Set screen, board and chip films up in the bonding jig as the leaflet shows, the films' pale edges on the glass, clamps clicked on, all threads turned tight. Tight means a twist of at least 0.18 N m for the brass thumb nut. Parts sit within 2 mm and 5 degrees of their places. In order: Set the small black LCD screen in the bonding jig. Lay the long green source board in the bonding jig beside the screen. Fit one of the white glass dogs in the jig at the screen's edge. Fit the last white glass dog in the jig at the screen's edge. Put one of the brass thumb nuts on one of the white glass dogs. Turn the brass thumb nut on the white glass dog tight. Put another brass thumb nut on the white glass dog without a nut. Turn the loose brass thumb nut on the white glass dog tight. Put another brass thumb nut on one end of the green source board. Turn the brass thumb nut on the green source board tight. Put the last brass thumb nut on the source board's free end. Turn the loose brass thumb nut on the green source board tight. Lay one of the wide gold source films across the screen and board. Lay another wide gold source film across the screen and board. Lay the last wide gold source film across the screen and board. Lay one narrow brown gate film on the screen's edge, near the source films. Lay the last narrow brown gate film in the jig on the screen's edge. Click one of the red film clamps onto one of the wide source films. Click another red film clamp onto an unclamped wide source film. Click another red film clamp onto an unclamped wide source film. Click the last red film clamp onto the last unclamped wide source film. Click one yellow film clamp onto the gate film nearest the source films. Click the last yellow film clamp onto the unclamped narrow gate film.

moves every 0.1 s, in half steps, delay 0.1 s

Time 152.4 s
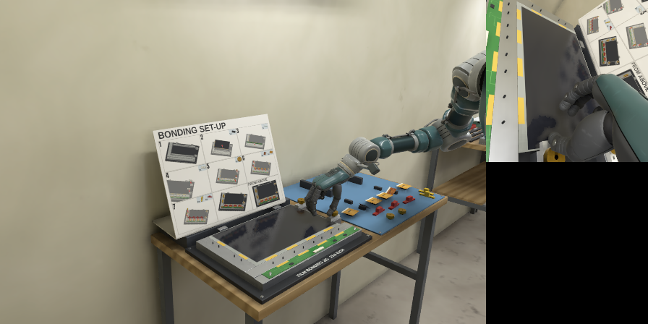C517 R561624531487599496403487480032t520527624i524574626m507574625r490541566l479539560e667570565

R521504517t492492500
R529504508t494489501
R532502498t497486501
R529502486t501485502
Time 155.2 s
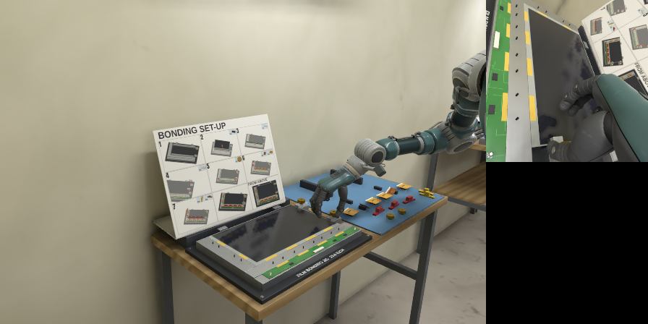C517 R564624528487599496403487479043t518516625i524574626m507574625r490541566l479539560e671571563

R485500517
R492500525t494505500
R500500528t492502500
R512502525t490498500
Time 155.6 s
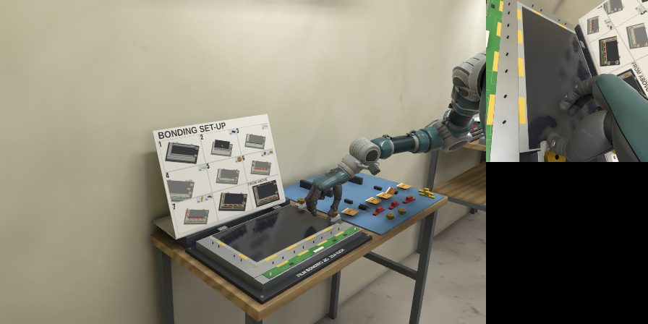C517 R561624531487599496403487480033t521526624i524574626m507574625r490541566l479539560e668570565

R521504519t490493501
R529504508t492490501
R534502496t496487502
R537502488t501486502
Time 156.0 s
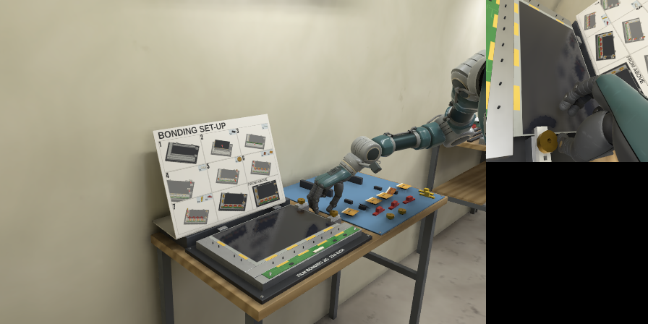C517 R564624534487599497403487479031t509528623i524574626m507574625r490541566l479539560e670566567

R537502482t504488502
R523500485t507493501
R510500493t505501500
Rt503505500
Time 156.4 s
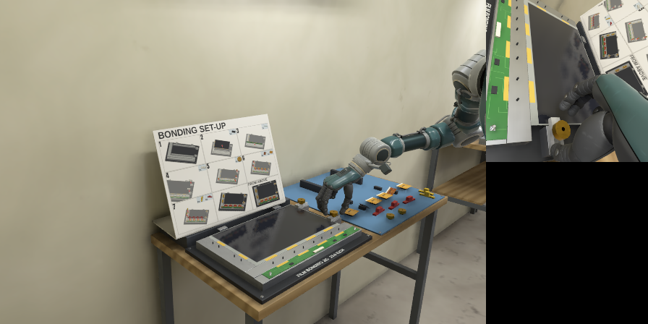C517 R570624532487599497403487479045t512514625i524574626m507574625r490541566l479539560e676566565

hold
R500500498500498500500t501504500i500498500m500498500
R500500498502488498500t501505499i500496499m500497499
R502500498504474498500t501512498i499493499m500494499r500500498l500501498
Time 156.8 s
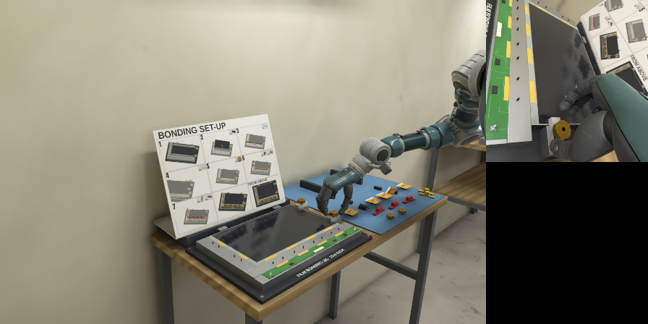C517 R570624532487599496403487478038t515520625i524573626m507573625r490541566l479539560e676565565

R502500500504458496500t500501500i500499500m499500500r500499500l500501500
R502502500504448494500i500502500r500500501
R500502498504446494500t499496500r500500501l500500501e386368571
R500502498504448496500t500498500m500501500e402404540
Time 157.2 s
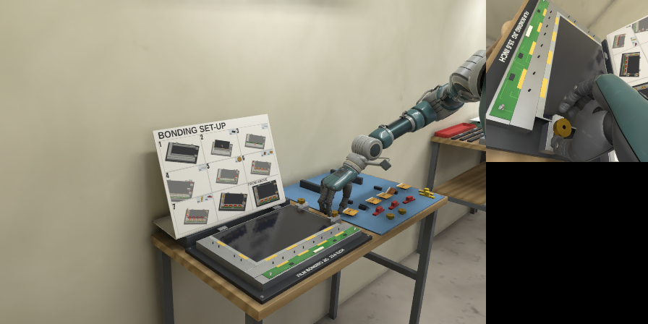C517 R571625532492600496414491449033t515523625i524571625m506571625r490540566l479540560e664547579

R500500498506446496500e427446519
R502500500506444494500
R504498498504442494500
R506498496502444496500
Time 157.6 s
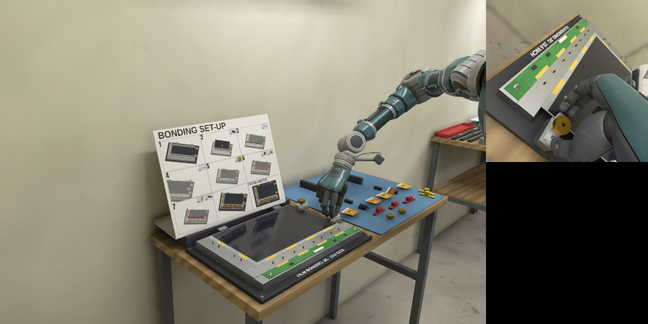C517 R571625533498600498440497420036t515521624i524572625m506572625r490540566l479540560e647534584

R504498496502452496500t500501500
R504500496504464496500
R502500498502478498500
hold
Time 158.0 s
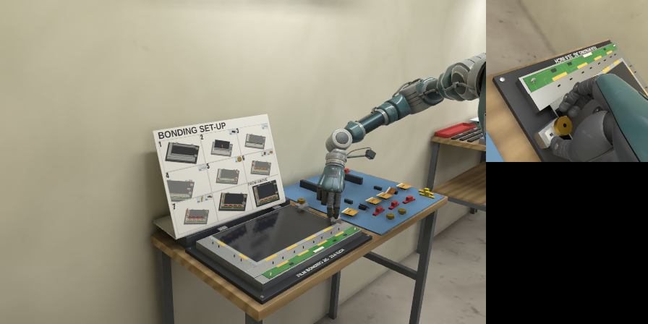C517 R571625533501600499467500405035t515522624i524572625m506572625r490540566l479540560e645543582

hold
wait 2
Rt500503500i500498500m500497500
Rt500505500i500496500m500496500
Rt500505500m500496500
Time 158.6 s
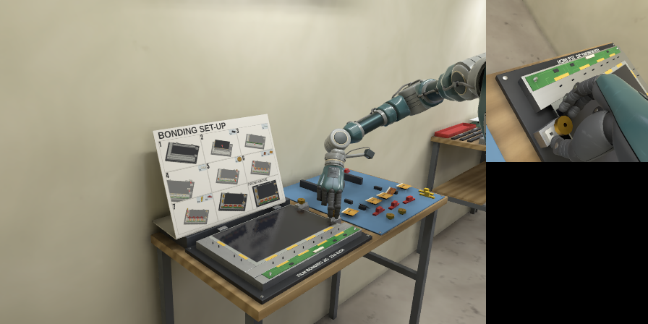C517 R571625533501600499469499405032t515524624i524571625m506570625r490540566l479540560e645544582

Rt500504500i500496500m501496500
Rt500504500i500496500m501496500
Rt500501500i500496500m500495500
Rt500499500i500496500m500495500
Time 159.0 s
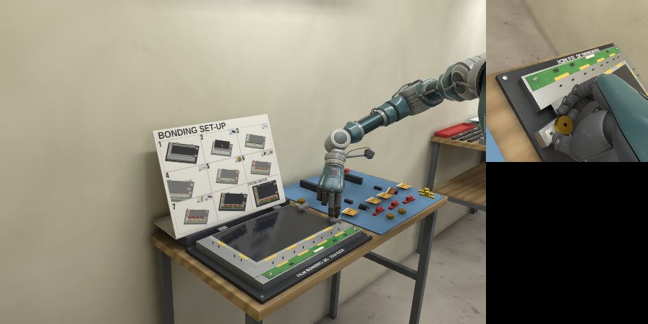C517 R571625533501600499469499405022t515528625i524565625m507565625r490540566l479540560e645544582

Ri500496500m499500500
Ri500496501m500501500
R502500498t500502499i500501500m500498499
Rt501516496i499494498m500491497r500500498l500500498
Rt502523493i498491496m499488496r500500497
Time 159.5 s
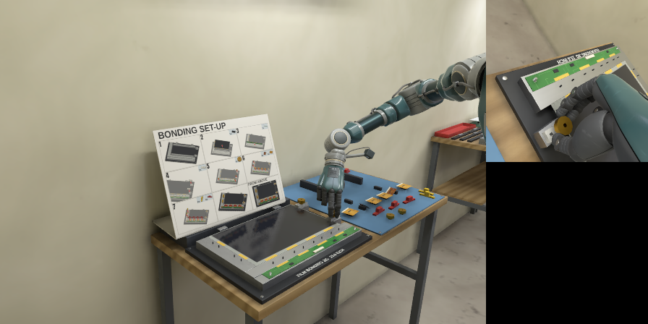C517 R571625533501600499469499405022t515527624i524562626m506564625r490540566l479540560e645544582

R502498498502502500500t502525492i498489496m499488495r500500497l501500497
R502498496502514500500t503526491i498488496m500487495r500500497
R500500498502530500500r500500497l501501498
R500500498502546500500r500500497l500500498
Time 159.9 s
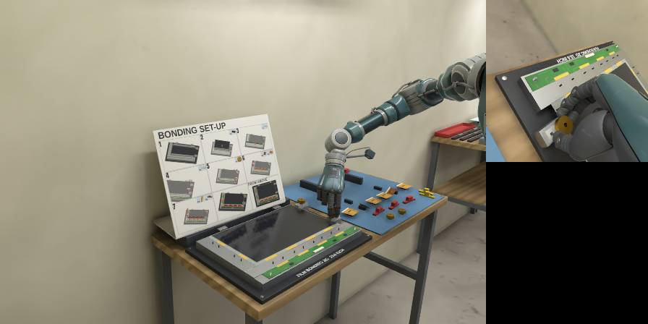C517 R571625533501600500465500406017t515530624i524561625m506562625r490540562l479540557e645543582

R502500498502556502500t502526490m499487494r500500497l500500498
R502500498502558502500t503527489i497487495m499486493l500500498
R502500496500552500500t503529489i497486495m499484493r500501497l500501498e498464506
R502500494500548500500t503532487i497484494m499482492l500501498e544532495
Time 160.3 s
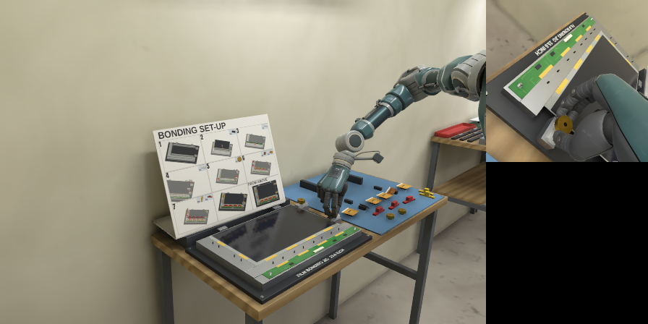C517 R571625533501600501434501425016t515531624i524561625m506563625r490540559l479540554e643530585

R502498496500548500500t504535484i497483493m499482491l500501498
R502500498500554500500t504536483r499501499
R502500498500568500500l500501499
R502500498502582500500t504535484r500501499
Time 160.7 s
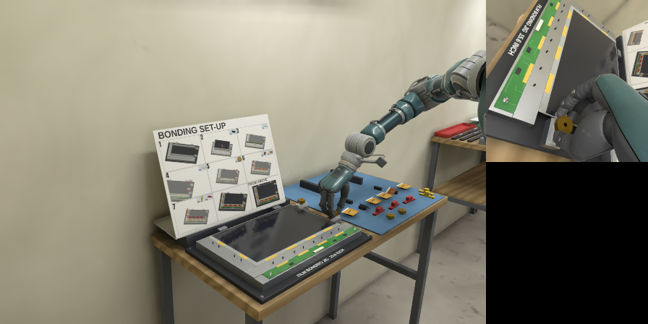C517 R571625533501600500412501452016t515530624i524560625m506562625r490541557l478541552e656543581

R500500498502590500500
R500500498502592500500
R500500498502590500500
R500500498502590500500
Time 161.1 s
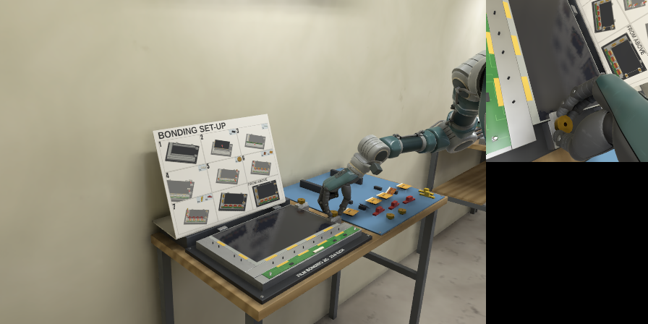C517 R571625533501600500401501511016t515531624i524561625m506562625r490542556l478542551e672573560

R500500498500590500500
R500498500500590500500
R502500500502590500500
R502500500502580500500
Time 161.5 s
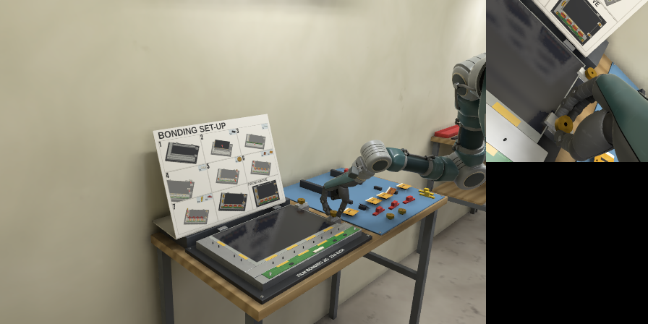C517 R570625532500600500427500569016t514531624i524561625m506563625r490542556l478542551e668593535

R502498498502548498500
Rt508534484m499479490r499501500
hold
R508498502500498500500
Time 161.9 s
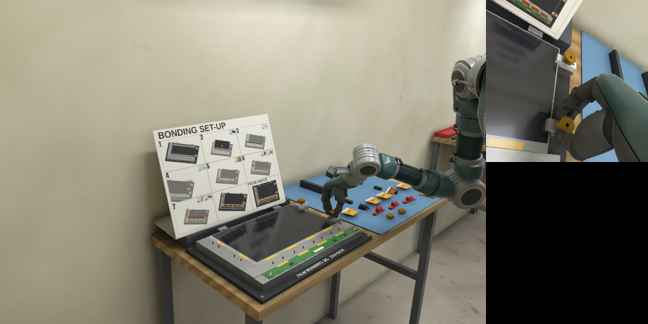C517 R569625532501600500458500591014t515532624i524559624m507564625r490542556l478542551e660600521

hold
Rt502533485i497485494m496478489
R506500500500502500500
R504500498498514500500e490502495
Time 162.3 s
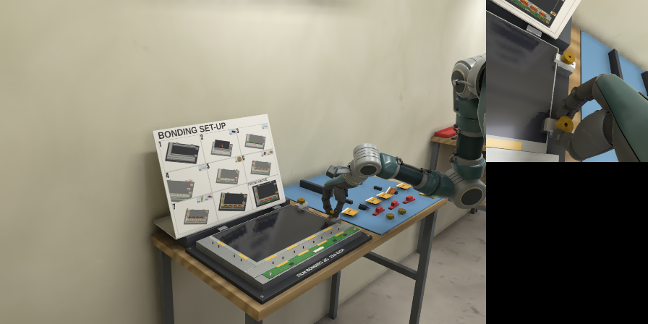C517 R570625532500600500458500591015t517532624i524560625m511564625r490543556l478542551e660600521

R504498498498530500500
R504500500498548500500
R504500500500554500500
R506498500500536498500t507534484i498487495m493477488
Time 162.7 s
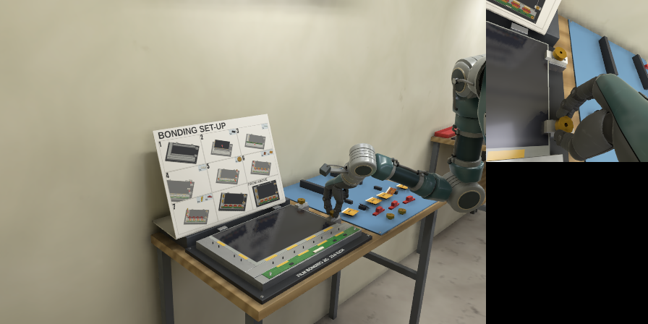C517 R570625532499600499478501597015t514532624i524559624m512564625r490543556l478542551e655602516

hold
Rt511533485m493475487
hold
R508500500500504498500t511533484i497489496
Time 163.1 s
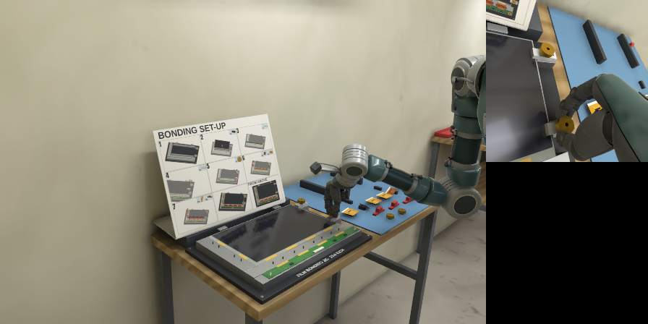C517 R569625532499600499494501600014t512532623i525558624m510565626r490543556l478542551e651603511

R506498500500516500500m498476488
R506498498500526500500
R506498498500530498500
R504498498500526498500i496487494m493475486
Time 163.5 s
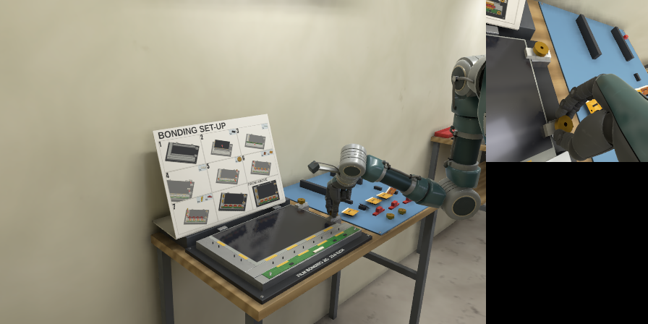C517 R570625533499600499504501600015t516532624i525559625m512564625r490543556l478542551e649603508

hold
R506500498500506500500
Rt509533484i497487495m497475487
hold
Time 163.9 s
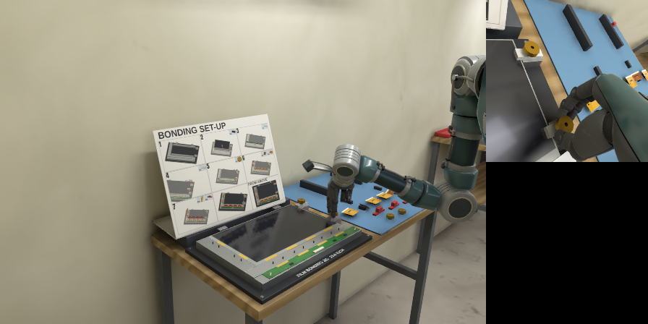C517 R570625533499600499516501599015t514532624i524560625m507565625r490543556l478542551e645604505

R506498498t506523492i498491497m499484493
Rt501505499i500498500m500496499
Rt499499500i500501500m501500500
Rt499499500m500501500
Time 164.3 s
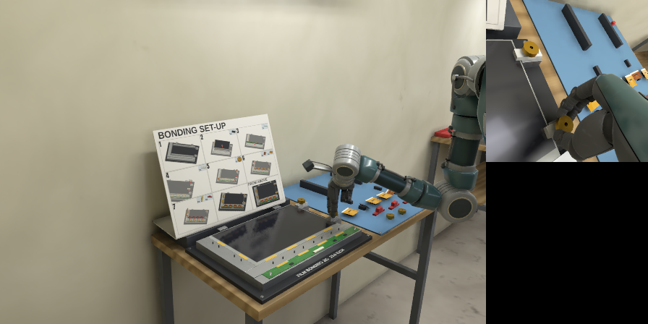C517 R570625533499600500517501599016t515532624i524561625m507565626r490543556l478542551e645604505

Rt499498499i499501499m500501499
Rt499498499i499501499m500501499
Rt500493500i499506499m500505499r500499502l500499501
Rt500492501i499509500m499507500r500499504l501498505
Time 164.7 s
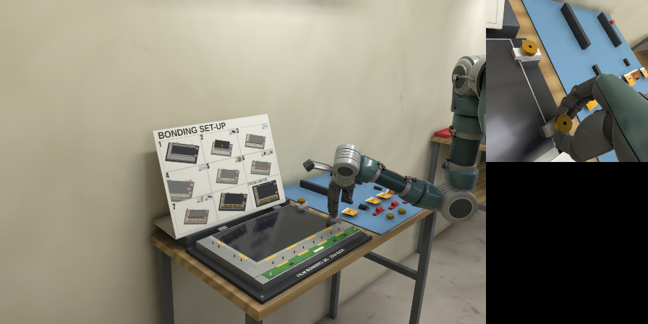C517 R570625532499600499517501599022t515529623i524564625m507568626r490543556l478542551e645604505

Ri499509500m499504500l500499503
Ri500503501m499500500r500499506l501498503
Rl501498503
Rr500499505
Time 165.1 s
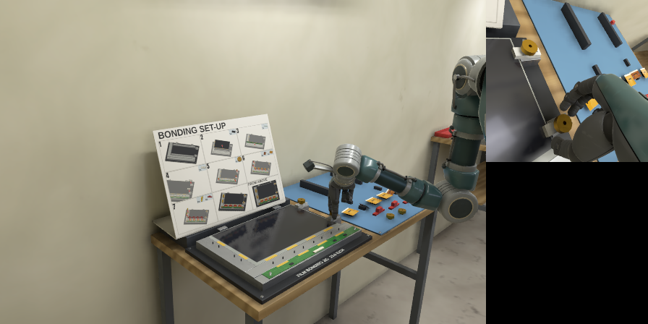C517 R570625532500600499517501599037t514522624i523574625m506573626r490541561l478540555e645604505

Ri500499500r500500502
Rr500500502l500500502
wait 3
R504498500
hold
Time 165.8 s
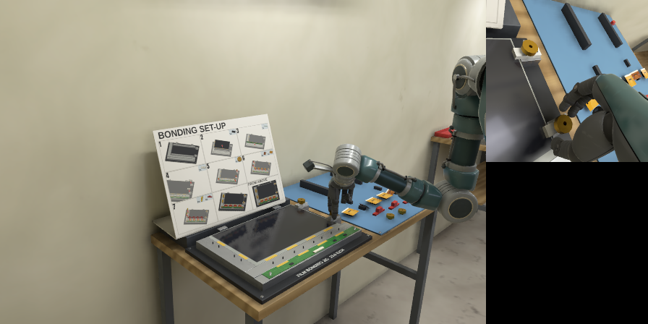C517 R570625532500600499516501599036t514521624i524572626m506572625r490541566l478538559e645604505

R502500500
hold
hold
R508474502500494500500t501499500i500501500m500501500
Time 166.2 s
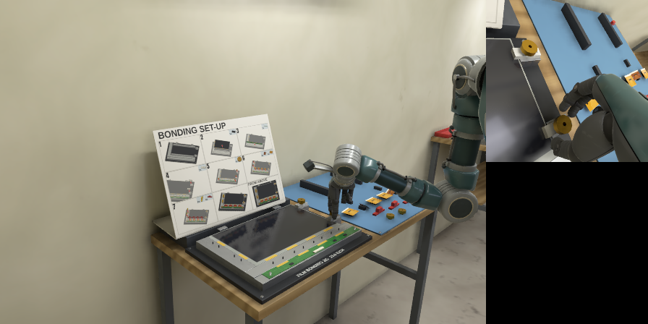C517 R570625533500600499516501599036t514521624i524572626m506572625r490541566l478538559e645604505

R520452505500484500500i500502500e512500499
R551460515500462500500e565496516
R578482525502442500500t500499500m500501500e627482544
R592494534502430500500e668456586
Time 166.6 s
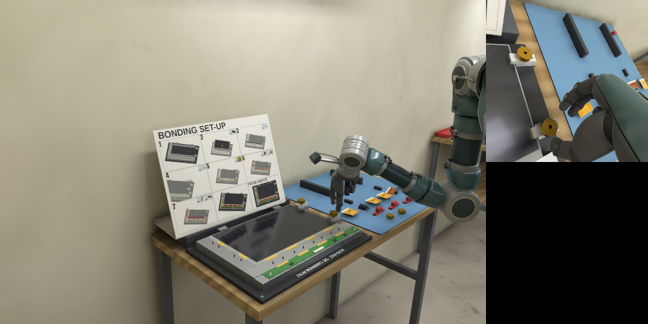C517 R574619534500600499503501600038t515520624i524574626m506573625r490541566l478538559e650604507

R592498536502426500500e676426597
R581500543500426500500e671400600
R571500550500426500500e656376587
R579500547500426500500e651360545
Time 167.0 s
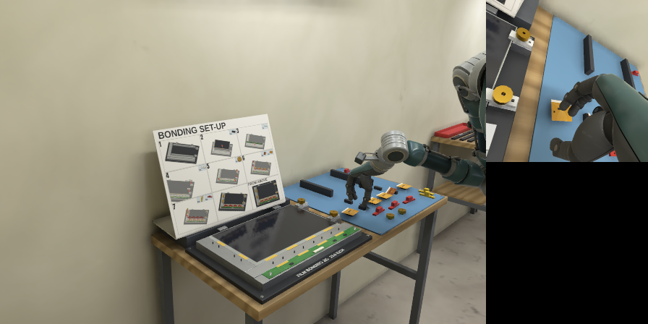C517 R593618543500600500453500588039t515520624i524574626m506574625r490541566l478538559e686590525

R593500538500430502500e642354503
R589498520500442502500e611368485
R575500507500452502500e576404467
R564504500500458500500e550456429
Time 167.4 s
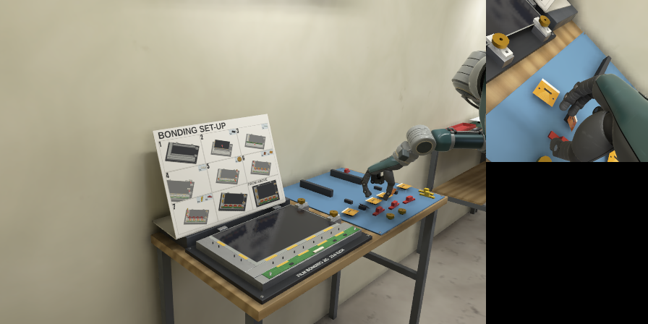C517 R611618551500600500417500555039t515520624i524574626m506574625r490541566l478538559e713561529

R550514499502466500500e529490422
R534526498502476502500e513500447
R516524499500486500500e503502480
R504512500e500504496
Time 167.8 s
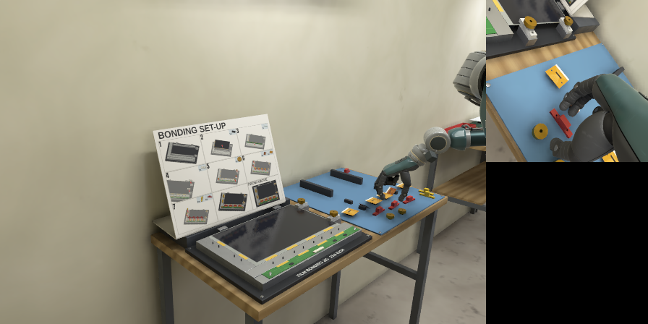C517 R622620551499600500406499533039t515520624i524574626m506574625r490541566l478538559e720556516

hold
hold
hold
R500500498
R498508496
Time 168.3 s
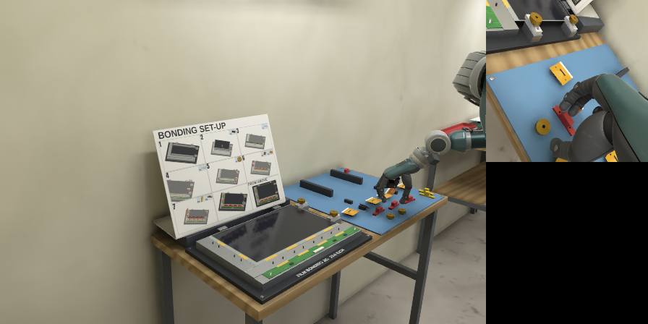C517 R622622551500600500405500531039t515520624i524574626m506574625r490541566l478538559e720556515

R495522490
R493538486500500498500
R493548486
R493550490
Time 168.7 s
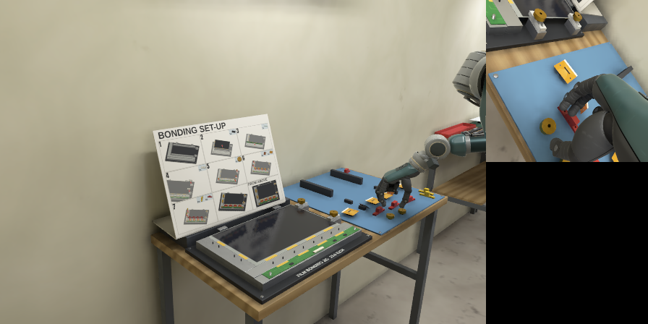C517 R622626550500600500405500531039t515520624i524574626m506574625r490541566l478538559e719559514

R496540494
R498526496
hold
hold
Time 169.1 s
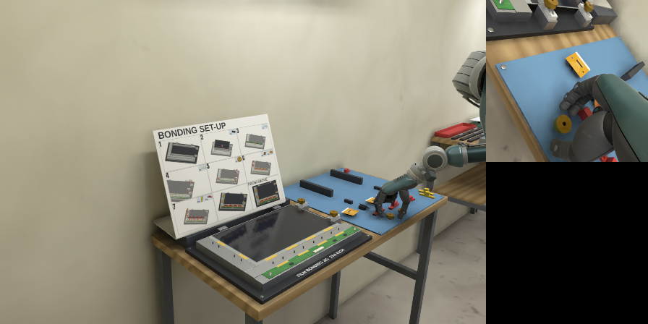C517 R621635548501600500405501531039t515520624i524574626m506574625r490541566l478538559e717563513

hold
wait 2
R496500498
hold
hold
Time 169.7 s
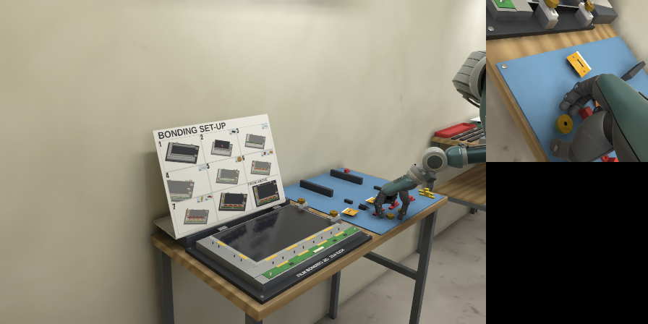C517 R621635548500600500405501531039t515520624i524574626m506574625r490541566l478538559e717563512

hold
Rt500504500i500495500m500495500
Rt500505500
Rt500505500i500494500m500495500
Rt500504500i500494500m500495500
Rt500504500i500494500m500495500
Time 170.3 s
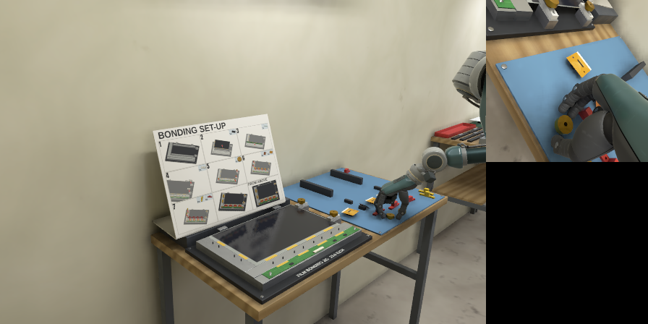C517 R621635548500600500405501531029t515524624i524569626m506569625r490541566l478538559e717564513

Rt500504500i500494500m500495500
Rt500504500i500494500m500494500
Rt500499500i500494500m500499500
Rt500502499i500498499m500499499
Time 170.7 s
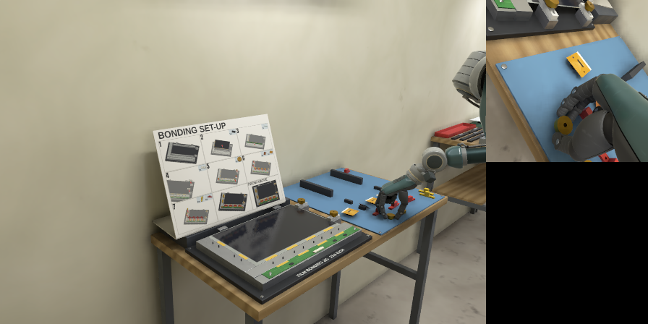C517 R621635548500600500405501531020t515528625i524562626m506563626r490541566l478538559e717564513

Rt500508498i499498499m500497498r500500499l501501499
Rt501511497m500496498r500500497l501501498
Rt501508498l501501497
Rt500508499i500496499r500500497
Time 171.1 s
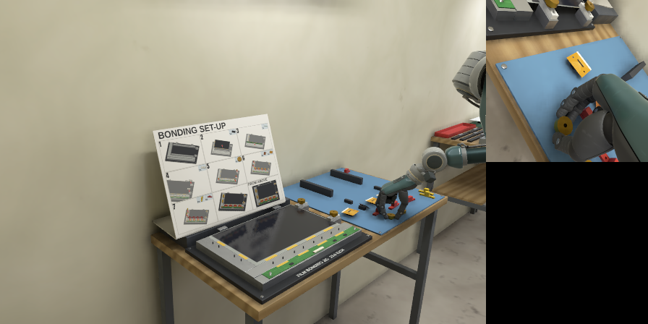C517 R621635548501600500405501531018t515528624i523561626m506563625r490541565l479539558e717564513

Rr500500497l500500498
Rr500500497l500500498
Rr500500497l500501498
hold
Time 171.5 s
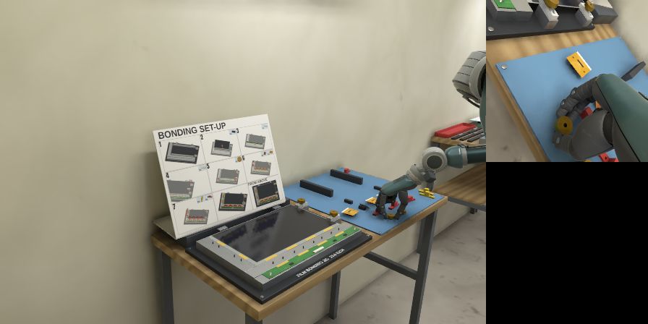C517 R621635548500600500405501531018t515529625i524560626m506563625r490541561l479540555e717564513

Rt501508498r500501497l500501498
R498496498
R498484498
R498462498r500501498l500501499
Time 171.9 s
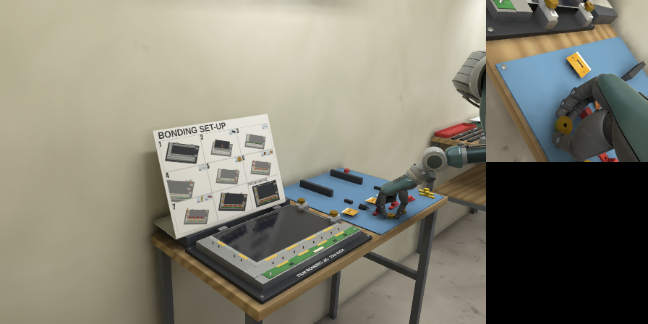C517 R621634548500600500405501531018t516529625i524560626m506563625r490541558l478541552e717563513

R494438494500498500500
R481420487500492500500
R460426472500486500500
R431458458500476500500t500509497i499496498m500495498r500501500
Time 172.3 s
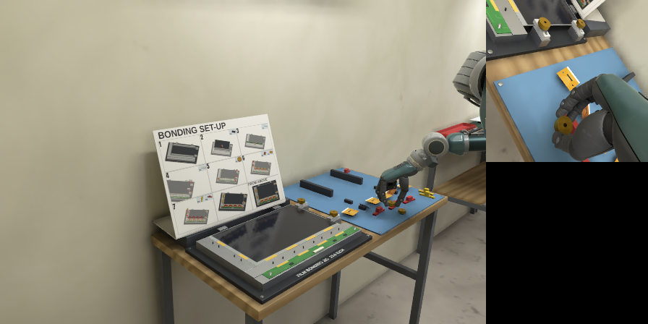C517 R619621547500600500404500528018t516529625i524560626m506563625r490542556l478542551e719559515

R410486445500468500500t500510497i499495498
R404498434500466500500t501511497m500494498
R409500425500468500500t501510498r500500499l500500499e421570549
R419500417500468500500t501511497
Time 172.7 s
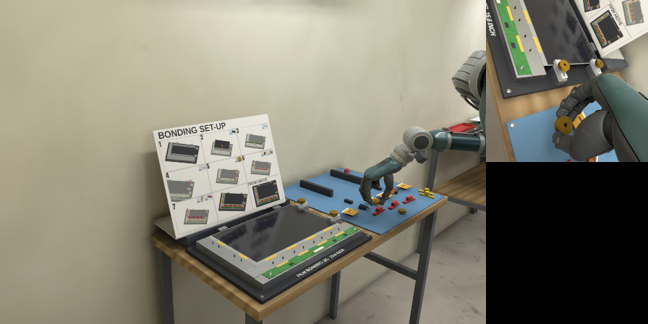C517 R601618535500600500400500506018t516529624i524560625m506563625r490543557l478542551e709569528

R427502414502468502500
R431504416500470502500
R442514431500474500500
R463528458500484500500
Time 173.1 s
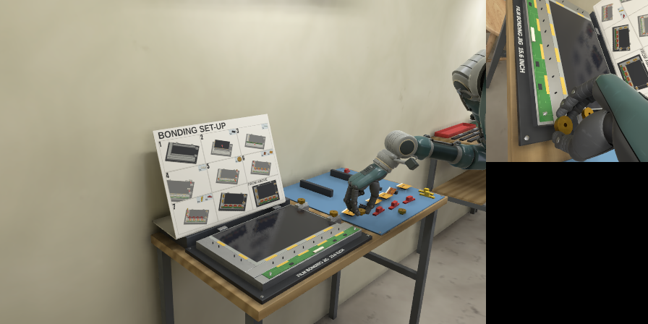C517 R586619518500600500401500484017t516529624i524560625m507563625r490543556l478542551e691582535

R485534483
R498522494t500509498i499496499m500495498
Rt500507498i499497499m500496498
hold
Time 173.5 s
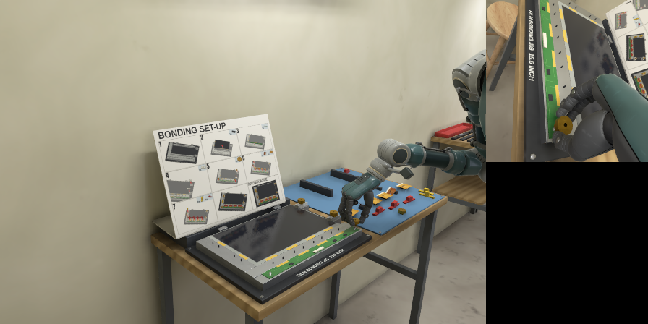C517 R582624515500600501402500479018t516529624i524561625m507563625r490543556l478542551e685585535

R500500498l501500501
R500502498m499496499
R500508498
R502514498
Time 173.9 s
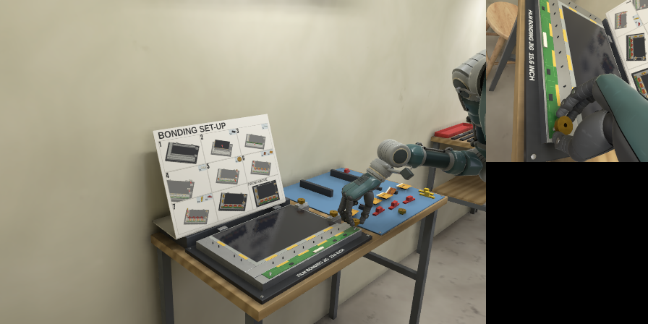C517 R582624515500600501402500479018t516529624i524561625m506563625r490543556l478542551e686585535

R502516498
R500514498
hold
R500502498
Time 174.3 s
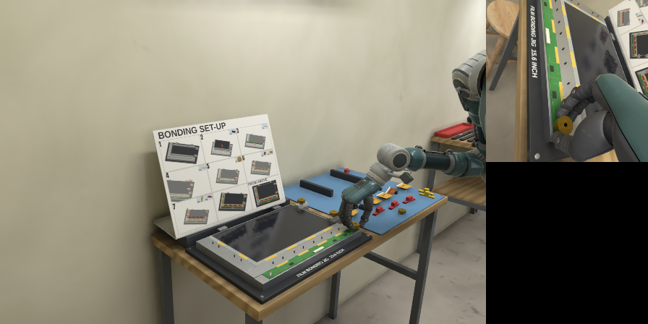C517 R582627515500600500402500479018t516529624i524561625m506563625r490543556l478542551e686585534

Rt500509498i499496499
Rt500508498i499497499
Rt500505499i500498499m500498499
Rt500501500i500499500m500499500
Rt500499500i500501500m500501500
Rt500498500i500502500m500502500
Rt500498500i500502500m500502500
Rt500497500i500503500m500503500
Rt500493500i500509500m500508500r500499502l500499502
Ri500510500m500508500r500499504l500498503
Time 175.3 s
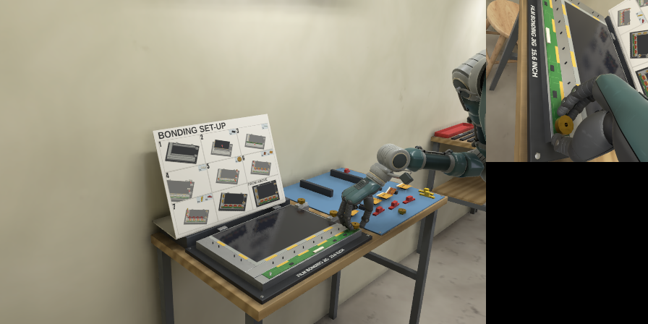C517 R582628515500600501402500479025t516525624i524564625m506567625r490543556l478542551e686585534

Rr500497505l501497504
Rr500499506l501499505
hold
Rr500501503l500500503
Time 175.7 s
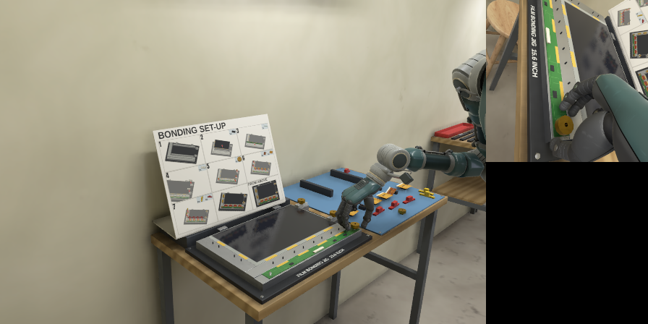C517 R582627515500600500402500479039t515520624i524573625m506574625r490540563l479539557e686585534

R500498498498498502500r500500502
R498496498497498508500
R498494498495500514500r500499501l500500501
R498492494495500518500
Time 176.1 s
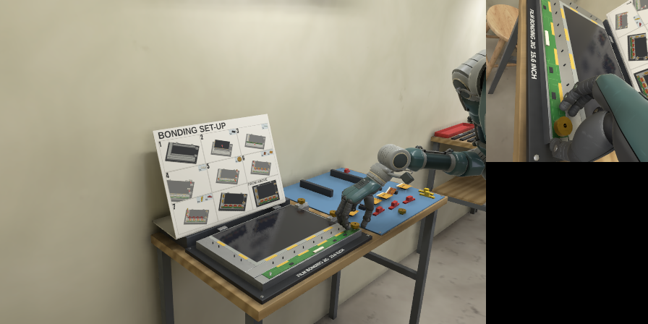C517 R582627515496600499402496479039t515520624i524574625m506574626r490540565l479539559e687585535

R498492496497500516500
R498496498
hold
hold
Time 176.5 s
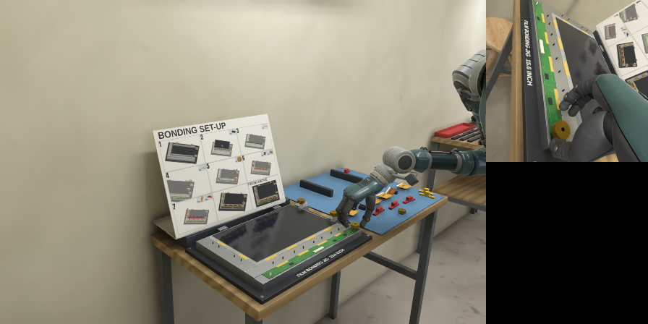C517 R581626515487599497403487479039t515520624i524574625m506574626r490540566l479539560e691582533

hold
R491500487
R482500475
R476500475
R477500479t500503500
